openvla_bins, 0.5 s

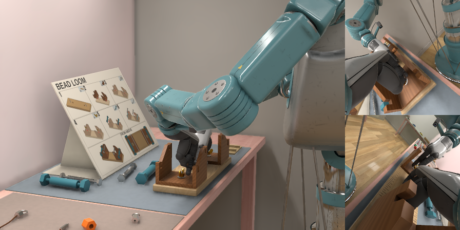R 79 160 1578, -3 99 15, -35 13 -93, 7, tips 17 31 103, 18 63 105, 6 43 73. L 39 146 1459, 0 98 19, -48 17 -86, 0, tips 22 -44 81, 17 -49 125, 6 -44 74. Base. Camera 471, 0 -98 -19

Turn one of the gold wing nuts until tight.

128 128 128 128 128 128 30 128 128 128 128 128 128 128 128 128 116 130 117 128 128 128 0 128 128 128 128 128 128 128 128 128 128 128 128
